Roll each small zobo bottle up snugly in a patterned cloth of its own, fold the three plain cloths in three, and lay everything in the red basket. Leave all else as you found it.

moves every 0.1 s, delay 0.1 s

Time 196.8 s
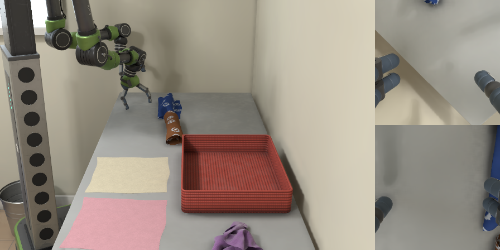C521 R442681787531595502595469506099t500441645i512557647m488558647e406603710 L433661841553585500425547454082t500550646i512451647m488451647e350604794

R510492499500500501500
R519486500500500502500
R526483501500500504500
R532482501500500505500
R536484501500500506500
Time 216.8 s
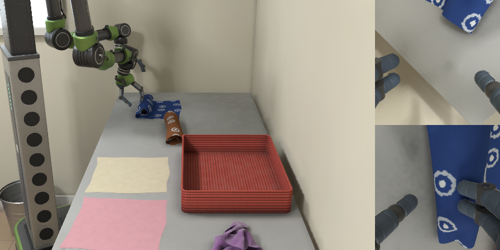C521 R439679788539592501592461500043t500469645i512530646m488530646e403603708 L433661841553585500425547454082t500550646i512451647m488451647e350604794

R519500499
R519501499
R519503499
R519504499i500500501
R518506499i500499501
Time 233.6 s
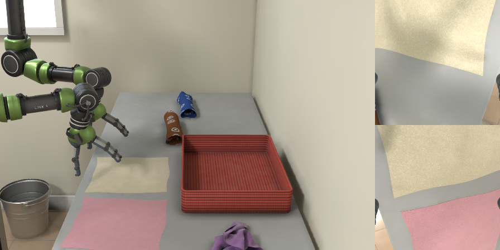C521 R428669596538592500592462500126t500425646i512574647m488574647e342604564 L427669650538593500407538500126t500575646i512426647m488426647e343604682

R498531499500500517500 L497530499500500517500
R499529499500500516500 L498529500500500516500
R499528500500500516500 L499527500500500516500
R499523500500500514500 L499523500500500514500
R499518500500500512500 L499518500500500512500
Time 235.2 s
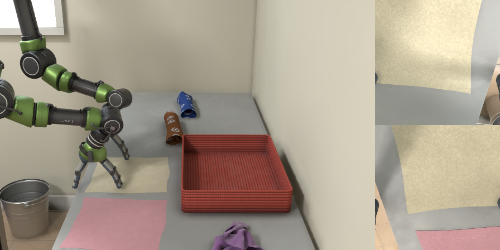C521 R427687596505600500600495499126t500425646i512574647m488574647e362604571 L426687650505600500400505501126t500575646i512426647m488426647e362604675

hold
R500499500 L499499500
R499494500e501495500 L499494500e501495500
R499486500e501487500 L499486500e501487500
R499479500e500479500 L499479500e501479500
R499478500e501477500 L499478500e501477499
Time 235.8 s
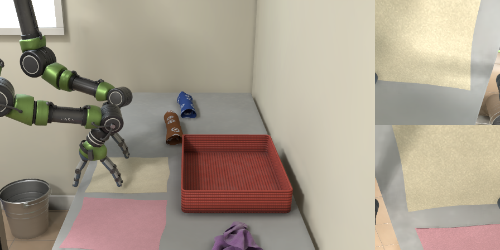C521 R427685596505600500600495499126t500425646i512574647m488574647e363603571 L426685650505600500400505501126t500575646i512426647m488426647e362602675

R499483500e501482500 L499483500e501482499
hold
hold
hold
hold
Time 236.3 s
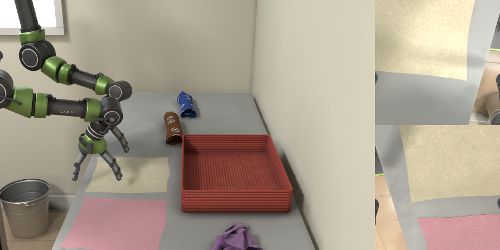C521 R427680596505600500600495499126t500425646i512574647m488574647e363596571 L426680650505600500400505501126t500575646i512426647m488426647e363596675

R505502500500500501500 L505502500500500501500
R511505500 L511505500
R518508500500500502500 L518508500500500502500
R521510500500500503500 L521510500500500502500
R522511500501500503500 L522511500500500503500
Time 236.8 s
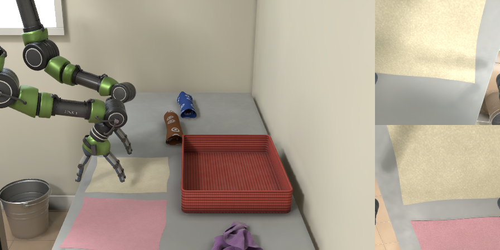C521 R430681596504600500600496499126t500425646i512574647m488574647e367596573 L429681650504600500400504501126t500575646i512426647m488426647e367596674

R522511500501500503500 L522511500500500503500
R521510500 L521510500500500503500
R519508500500500502500 L519508500
R513506500 L513505500
hold
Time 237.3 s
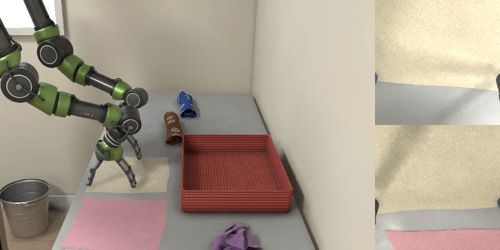C521 R439686596500600501600500499126t500425646i512574647m488574647e380592576 L439686650500600500400500501126t500575646i512426647m488426647e380592670

hold
hold
hold
hold
hold
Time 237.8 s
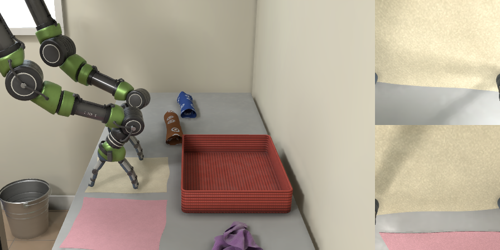C521 R440686596500600500600500499126t500425646i512574647m488574647e383591576 L440686650500600500400500501126t500575646i512426647m488426647e383591670

R499501500 L500502500
R499502500 L500503500
R499503500 L500504501
R499504500 L499504501
R499504500 L499505501
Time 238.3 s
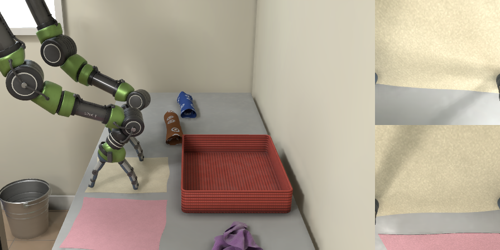C521 R440687596500600500600500499126t500425646i512574647m488574647e384591576 L440687650500600500400500501126t500575646i512426647m488426647e384591670

R499504500 L499505500
hold
hold
hold
Ri500499500 L499502500500500501500
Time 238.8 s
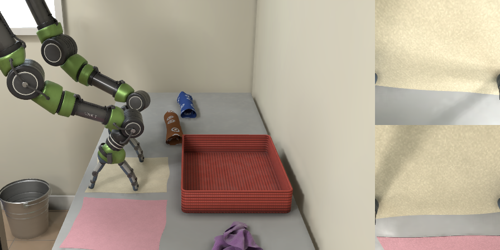C521 R440688596500600500600500499126t500425646i512575647m488574647e385591577 L440688650500600500400500501126t500575646i512426647m488426647e385590669

hold
Li500500499
R499501500i500499500 Lt500499500
Rt500504501i500496501m500497501 Lt500495502i500503501m500503501
Rt500513504i500490503m500490503 Lt500487504i500510503m500510503
Rt500521506i500484505m500484505 Lt500479506i500516505m500516505
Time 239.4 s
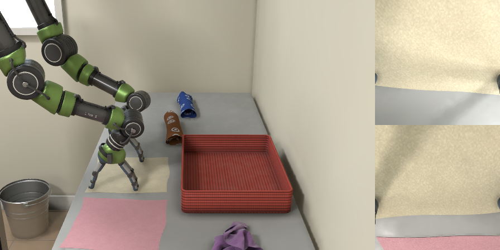C521 R440688596500600500600500499126t500425645i512574646m488574647e385591577 L440688650500600500400500501126t500575645i512426646m488426647e385590669

Rt500521505i500484504m500483504 Lt500479506i500516505m500517505
Rt500528504i500480504m500479504 Lt500472504i500521504m500522504
Rt500525502i500482502m500482502 Lt500474502i500519503m500520503
Rt500523500i500484501m500483501 Lt500477501i500517502m500518502
Rt500516499i500487500m500486500 L498507501t500482498i500514500m500515500
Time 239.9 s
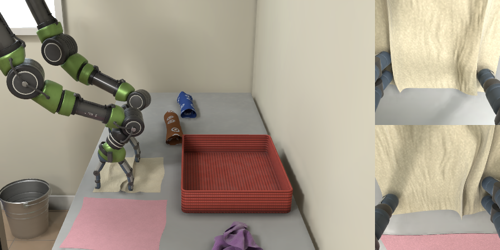C521 R440687596500600500600500499087t500450651i512554651m488555651e385590577 L440687650500600500400500501090t500551651i512444651m488444651e386590669

Rt500513497i500488499m500487499 Lt500486497i500513499m500513499
Rt500506497i500492498m500492498 L497507501t500490497i500511498m500512498
Rt500516492i500480494m500479494 Lt500481492i500528492m500528492
Rt500508495i500486495m500485495 Lt500486493i500521494m500521494
Rt500502497i500492497m500492497 Lt500494495i500511496m500511496
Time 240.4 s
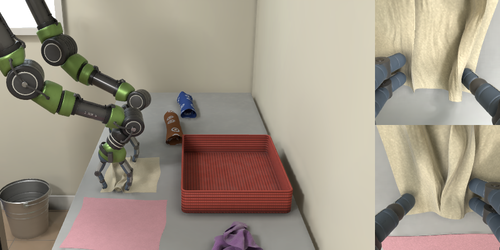C521 R441688596501600500600499499054t500469647i512540649m488540649e385591577 L441687650501600500400501501051t500530647i512462649m488462649e385590669

Rt500484502i500510501m500511501 Lt500515502i500488502m500488502
Rt500471503i500524502m500524502 Lt500533504i500471503m500472503
Rt500470501i500527501m500527501 Lt500533503i500469502m500469502
Rt500475499i500524499m500524499 Lt500528499i500470499m500470499
Rt500483498i500517498m500518498 Lt500515498i500478497m500478497
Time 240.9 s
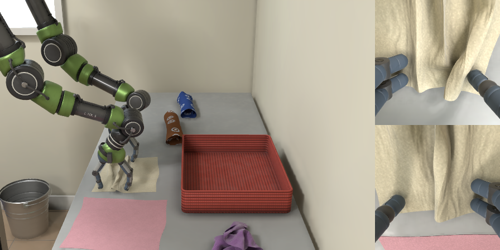C521 R440688596500600500600500499081t500450646i512549648m488548647e384591577 L440688650500600500400500501076t500548647i512455648m488455647e385590669

Rt500495499i500512498m500512498 Lt500506499i500485497m500484497
hold
Rt500507501i500495501m500495501 Lt500498500i500499500m500499500
Rt500515503i500485503m500485503 Lt500492502i500509503m500510503
Rt500523502i500478503m500478503 Lt500484502i500516504m500518504
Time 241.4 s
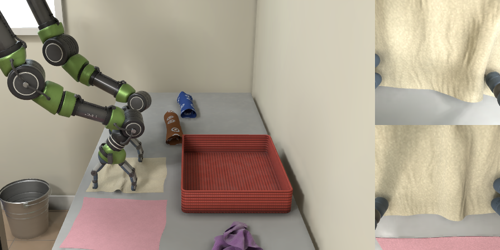C521 R441689596500600500600500499111t500437645i512566645m488566645e385591577 L441689650499600500400499501113t500562645i512432645m488432644e386590669

Rt500531499i500473501m500472501 Lt500475501i500524503m500525503
Rt500524498 Lt500469498i500528501m500528501
Ri500486499m500486499 Lt500475496i500524499m500524499
Rt500499500i500497500m500498500 Lt500482495i500521497m500521497
Rt500484501i500509500m500510500 Lt500490497i500516497m500516497
